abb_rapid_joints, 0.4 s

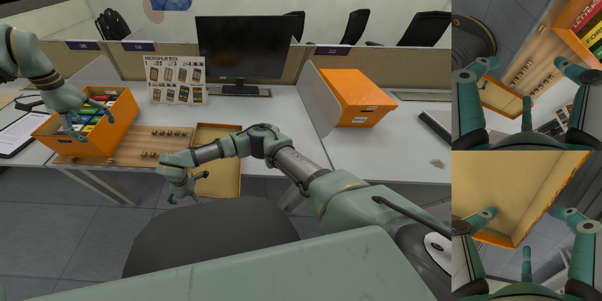R joints 68 -1 -97 98 -146 106 82, 356 100 13, 0 0 -100, -97 25 0, 101, tips 0 -61 145, 50 29 147, -50 28 147. L joints 96 50 -85 78 -132 125 38, 556 376 261, 0 0 -100, 59 81 0, 100, tips 0 58 147, 50 -29 146, -50 -29 146. Torso joints 344. Base. Head -10 52. Camera 100 -10 621, 60 -11 -79, -17 -98 0
T_ROB_R: MoveAbsJ [67.8,-1.3,-96.8,97.5,-146.3,105.5,81.9], vmax, fine, tool0;
T_ROB_R: g_MoveTo 100.7;
T_ROB_R: Set_thumb [0.0,-60.7,145.5];
T_ROB_R: Set_index [49.5,28.6,146.7];
T_ROB_R: Set_middle [-49.6,28.4,146.8];
T_ROB_L: MoveAbsJ [96.5,50.0,-85.1,78.0,-131.8,124.7,38.4], vmax, fine, tool0;
T_ROB_L: g_MoveTo 99.6;
T_ROB_L: Set_thumb [0.0,58.2,146.5];
T_ROB_L: Set_index [49.7,-28.6,146.3];
T_ROB_L: Set_middle [-50.2,-28.6,146.4];
Set_torso [343.6];
Set_base [0.0,0.0,0.0];
Set_head [-10.0,52.0];

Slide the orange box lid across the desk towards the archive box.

T_ROB_R: MoveAbsJ [68.8,-1.3,-96.2,98.4,-145.7,106.4,82.1], vmax, fine, tool0;
T_ROB_R: g_MoveTo 102.9;
T_ROB_R: Set_thumb [0.0,-61.6,144.7];
T_ROB_R: Set_index [50.4,29.2,146.8];
T_ROB_R: Set_middle [-50.6,29.1,146.6];
T_ROB_L: Set_thumb [0.0,57.8,146.3];
T_ROB_L: Set_index [49.9,-28.7,146.2];
T_ROB_L: Set_middle [-50.0,-28.4,146.5];
